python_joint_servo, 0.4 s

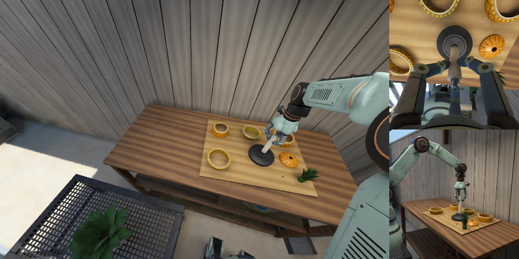R joints -2 25 88 0 59 109, 526 24 169, 0 1 -100, -29 -96 -1, 18, tips 0 -16 146, 18 5 146, -11 11 145. Torso joints 285. Base. Camera 44 239 672, 61 24 -76, 37 -93 0
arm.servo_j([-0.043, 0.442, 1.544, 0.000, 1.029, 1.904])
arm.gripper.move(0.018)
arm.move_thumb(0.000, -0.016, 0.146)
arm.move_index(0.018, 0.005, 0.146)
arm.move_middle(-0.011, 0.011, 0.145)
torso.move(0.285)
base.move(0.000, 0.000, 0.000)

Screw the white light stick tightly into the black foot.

arm.servo_j([-0.043, 0.419, 1.509, 0.000, 1.086, 1.902])
arm.gripper.move(0.031)
arm.move_thumb(0.000, -0.026, 0.146)
arm.move_index(0.025, 0.011, 0.146)
arm.move_middle(-0.021, 0.015, 0.146)
